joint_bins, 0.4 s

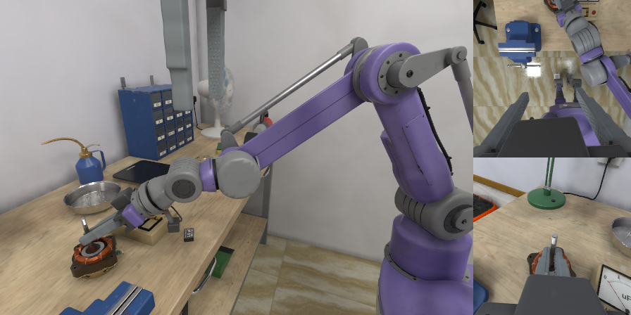R joints -27 28 117 -7 25 4, 630 157 78, 77 37 -53, 43 -90 0, 7. L joints -1 -2 48 0 82 7, 348 170 380, 0 0 -100, 9 -100 0, 80. Torso joints 282. Camera 220 404 411, 32 -87 -38, -94 -35 1

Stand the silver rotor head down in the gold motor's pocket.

128 130 130 128 128 128 0 128 128 128 128 128 128 255 128
